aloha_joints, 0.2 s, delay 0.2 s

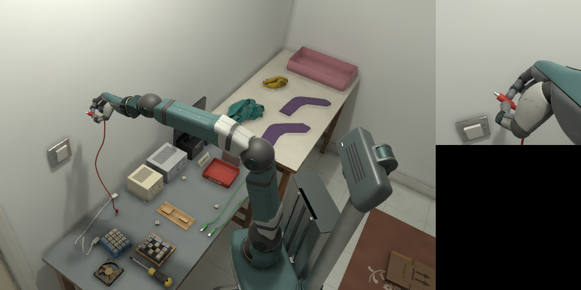R joints 39 9 83 24 54, 589 -381 568, 75 2 -66, 17 -97 16, 1, tips 19 35 106, 19 56 107, 7 45 62. Torso joints 617. Base. Camera 492 653 1388, -24 -70 -68, -97 23 10
[0.680, 0.152, 1.449, 0.417, 0.946, 0.01, 0.019, 0.035, 0.106, 0.019, 0.056, 0.107, 0.007, 0.045, 0.062, 0.617, 0.000, 0.000, 0.000]

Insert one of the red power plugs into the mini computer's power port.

[0.773, 0.069, 1.590, 0.455, 0.979, 0.00, 0.020, 0.040, 0.104, 0.020, 0.050, 0.104, 0.007, 0.045, 0.063, 0.617, 0.000, 0.000, 0.000]
